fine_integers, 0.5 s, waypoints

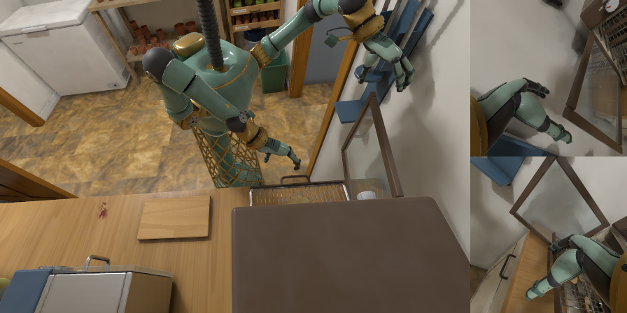R 392 -90 133, 11 4 -99, 91 40 12, 80, tips 12 -7 104, 18 86 105, 3 85 105. L 494 162 304, 26 -3 -97, -96 7 -26, 80, tips 13 7 104, 18 -85 105, 3 -86 105. Camera 572 -374 691, -45 31 -83, 71 69 -13
39172,-9014,13349,16688,25710,1476,7991,1219,-700,10430,1798,8571,10537,322,8531,10508,49397,16175,30380,-20167,21605,-2941,7998,1261,701,10419,1786,-8538,10519,349,-8575,10545

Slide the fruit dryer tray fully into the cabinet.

38152,-8200,9174,16464,25576,2177,7983,1224,-690,10449,1788,8480,10521,331,8523,10495,49579,15841,30366,-20188,21611,-2842,8010,1277,665,10458,1780,-8544,10517,347,-8577,10541
